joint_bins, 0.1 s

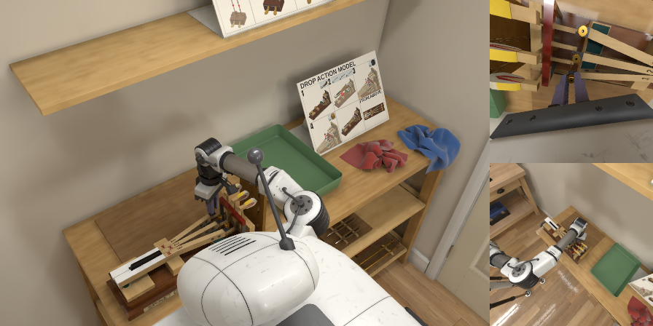R joints 74 110 -101 89 -69 81 166, 719 -283 998, -1 0 -100, -42 91 1, 12. Torso joints 674. Base. Camera -117 219 2093, 59 -44 -68, -59 -81 1

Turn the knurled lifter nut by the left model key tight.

128 128 128 128 128 128 125 63 128 128 128 128
